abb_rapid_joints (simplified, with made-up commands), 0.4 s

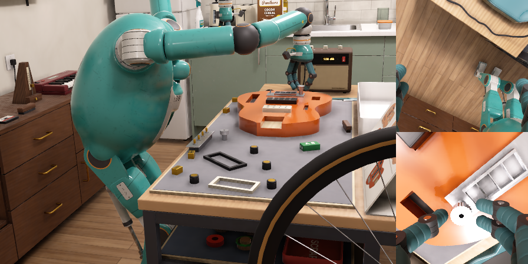R joints 112 26 -67 59 88 -97 -77, 585 14 947, 1 0 -100, -69 72 0, 33, tips 0 -25 145, 12 25 147, -12 25 147. L joints 75 139 -48 122 -54 85 -57, 289 452 1055, 0 0 -100, 34 -94 0, 126, tips 0 75 145, 12 -74 147, -12 -74 147. Torso joints 420. Base. Camera 468 -1771 1324, -14 95 -29, 99 13 -4
T_ROB_R: MoveAbsJ [112.2,26.1,-66.6,58.9,87.6,-97.3,-77.2], v10, fine, tool0;
T_ROB_R: g_MoveTo 32.9;
T_ROB_R: Set_thumb [0.0,-25.4,145.0];
T_ROB_R: Set_index [11.5,24.6,146.5];
T_ROB_R: Set_middle [-11.5,24.6,146.9];
T_ROB_L: MoveAbsJ [74.6,138.8,-48.0,122.3,-53.8,84.8,-57.2], v10, fine, tool0;
T_ROB_L: g_MoveTo 126.1;
T_ROB_L: Set_thumb [0.0,75.1,145.4];
T_ROB_L: Set_index [11.5,-74.1,146.5];
T_ROB_L: Set_middle [-11.5,-74.1,146.5];
Set_torso [419.9];
Set_base [0.0,0.0,0.0];

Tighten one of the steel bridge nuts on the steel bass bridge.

T_ROB_R: MoveAbsJ [112.0,26.3,-66.2,59.7,87.0,-97.4,-132.5], v10, fine, tool0;
T_ROB_R: g_MoveTo 16.7;
T_ROB_R: Set_thumb [0.0,-16.8,145.8];
T_ROB_R: Set_index [11.5,16.4,146.6];
T_ROB_R: Set_middle [-11.5,14.6,147.0];
Set_base [0.0,-0.2,0.0];
